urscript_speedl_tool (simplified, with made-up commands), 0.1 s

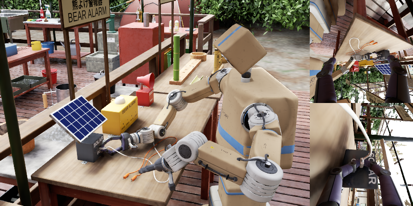R -250 756 1408, -86 1 -51, 0 -100 -3, 2, tips 0 -8 144, 0 10 146. L 18 651 1051, -18 63 76, -97 0 -23, 126, tips 0 75 146, 0 -74 147. Base. Camera 811, 0 35 93, 100 1 0

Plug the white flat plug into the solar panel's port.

right: speedl(in_tool([-0.011, -0.002, -0.003, 0.00, 0.00, 0.00]), a=5)
right: rq_move(255)
right: set_thumb([0.000, 0.000, 0.000])
right: set_index([0.000, 0.000, 0.000])
left: speedl(in_tool([0.000, 0.000, 0.000, 0.00, 0.00, 0.00]), a=5)
left: rq_move(0)
left: set_thumb([0.000, 0.000, 0.000])
left: set_index([0.000, 0.000, 0.000])
set_base([0.000, 0.000, 0.00])
